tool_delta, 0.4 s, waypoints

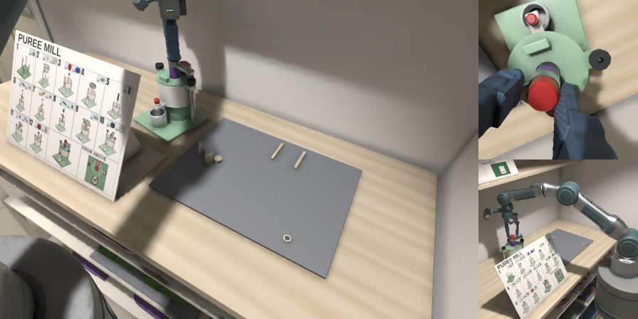R -171 332 804, 0 100 0, -27 0 96, 35. Base. Camera 546, 4 68 73, 100 -6 0

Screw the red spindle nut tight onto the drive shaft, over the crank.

R506500498500500468501 B500500500
